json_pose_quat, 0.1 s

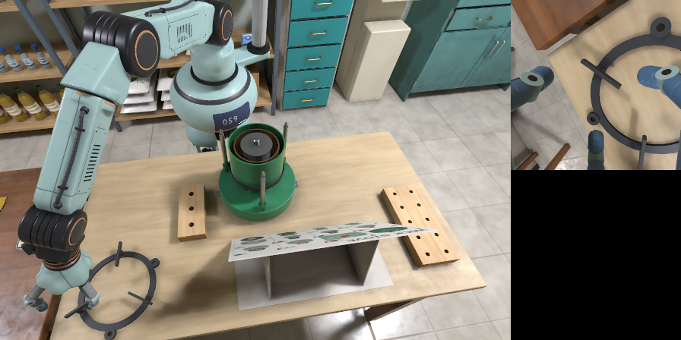R 435 -600 113, 4 -39 -92, -11 91 -39, 86, tips 0 -52 146, 44 25 146, -44 25 146. Base. Camera 778 -304 766, -52 30 -80, 51 86 -1
{"arm": {"position": [0.435, -0.600, 0.113], "rotation": [0.007, -0.059, 0.978, -0.198], "gripper": 0.086, "thumb": [0.000, -0.052, 0.146], "index": [0.044, 0.025, 0.146], "middle": [-0.044, 0.025, 0.146]}, "base": [0.000, 0.000, 0.000]}

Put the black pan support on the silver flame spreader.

{"arm": {"position": [0.437, -0.602, 0.110], "rotation": [0.011, -0.062, 0.977, -0.204], "gripper": 0.087, "thumb": [0.000, -0.051, 0.146], "index": [0.044, 0.026, 0.146], "middle": [-0.044, 0.026, 0.146]}}
